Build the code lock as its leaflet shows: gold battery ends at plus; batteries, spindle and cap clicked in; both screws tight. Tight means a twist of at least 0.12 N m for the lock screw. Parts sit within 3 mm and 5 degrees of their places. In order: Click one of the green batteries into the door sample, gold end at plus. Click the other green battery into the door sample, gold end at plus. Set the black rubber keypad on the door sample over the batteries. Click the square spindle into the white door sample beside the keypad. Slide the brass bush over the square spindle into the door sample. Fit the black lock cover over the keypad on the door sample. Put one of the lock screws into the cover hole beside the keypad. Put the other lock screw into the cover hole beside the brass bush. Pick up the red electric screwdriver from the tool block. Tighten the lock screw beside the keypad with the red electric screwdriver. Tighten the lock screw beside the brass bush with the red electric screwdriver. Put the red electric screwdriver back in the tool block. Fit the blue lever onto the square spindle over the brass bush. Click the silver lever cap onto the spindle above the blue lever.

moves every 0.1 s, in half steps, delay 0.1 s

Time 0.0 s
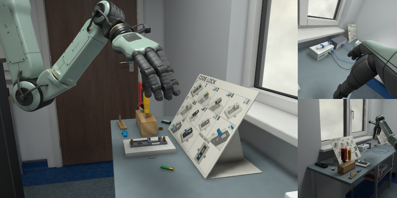C514 R508524381530595489538478410115t519487648i527625649m505626650r484626645e411533424

hold
E490495
E464484
E433470
E409459
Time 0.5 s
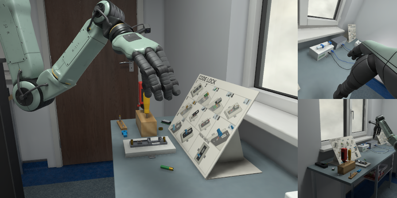C514 R508524381530595489538478410115t519487648i527625649m505626650r484626645e411533424

E403457
E420464
E451478
hold
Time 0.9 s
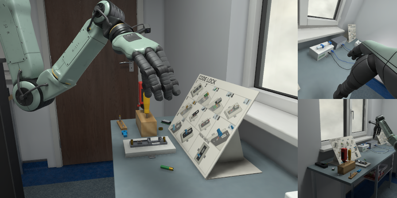C514 R508524381530595489538478410115t519487648i527625649m505626650r484626645e411533424

hold
hold
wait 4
Ri498500500m500489500r500496501
Ri496500500m500459491r500473498
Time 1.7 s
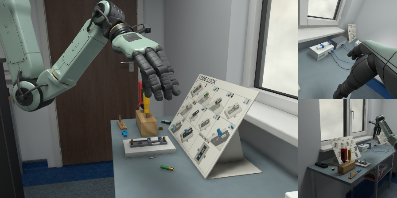C514 R508524381530595489538478410115t519487648i527625649m505626650r484626645e411533424

Ri494500499m502435465r501432476
Ri494500499m503443447r502430446
Rm504470455r503456440
Rm502491475r502488459
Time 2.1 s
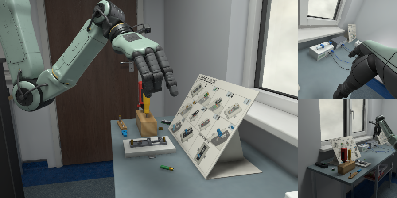C514 R508524381530595489538478410087t519487647i521625648m506561617r485560622e411533424

Rr501499484
Rm500499495r500500495
Rr500500498
hold
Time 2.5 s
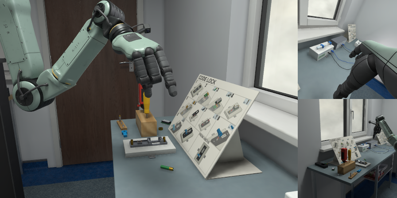C514 R508524381530595489538478410082t519487647i519625648m508552591r486548580e411533424

hold
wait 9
R502500500498496498500t500501501i500492502
R504498500496490496500t500505501i500489502
R506498501492484495500t500508501i500487501
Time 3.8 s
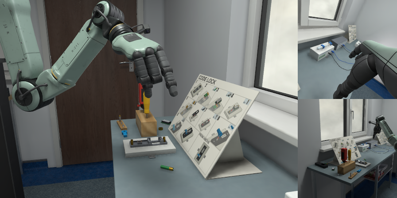C514 R508524381531595489540477412080t519487647i519621649m508552590r486548580e410533424

R508500501487476493500t500511501i500489500
R512504505483466489500t500510501i500489500
R515508509479458490500t500507499i500490497
R519514514477454490500t500505499i500489491
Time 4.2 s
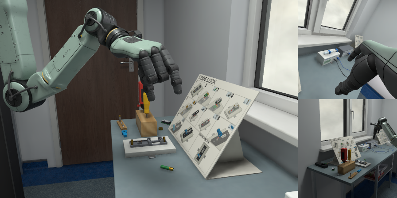C514 R511524382538591486556465425059t520500650i520605650m508552590r486548580e403534425

R522522520475452490500t500507500i501490486
R522530524473452492500t500509499i502491484
R523534528473452494500t500510494i502491489
R519538530476454496500t500510489i502491495
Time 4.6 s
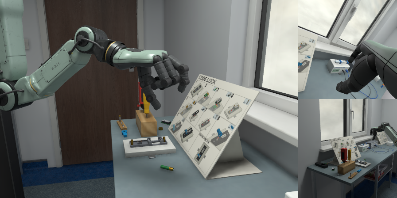C514 R516529386548587484576451458043t520509649i521590633m508552590r486548580e392534427

R517540533476456498500t501510484i501490499
R515544533476456502500t502510485i501495500
R511546535476456504500t502510490i501495500
R508550539478454504500t501510496i500496500
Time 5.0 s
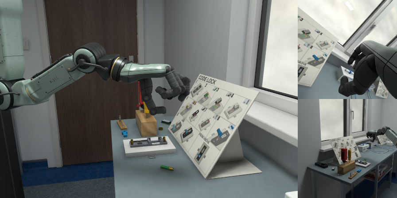C514 R520538393552584485584447495025t521523631i523581631m508552590r486548580e389534429

R504554542478452506500t500508499
R502558542477452510500t500506500
R498562542477450512500t500502500
R493562539481452514500t500502500
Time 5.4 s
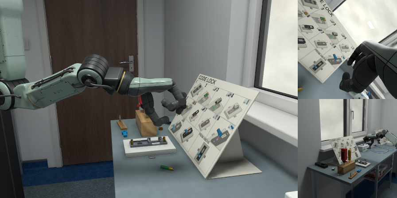C514 R521550403552585488582454534013t522532629i523577631m508552590r486548580e390534429

R489558531485458515500t500503500
R488548525487466515500t500501499i500498499m500500499
R490538519491472513500t501504498i501494498m500500497r500500497
R493528513495480510500t500500499i500499500m500501500r501500500
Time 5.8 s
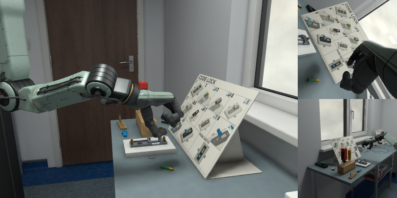C514 R518562409546589492572468561010t522535629i524576630m508552589r486548580e395534427

R495518508497488508500t500501501i500502501r500500501
R496510504498494504500m500500502
hold
hold
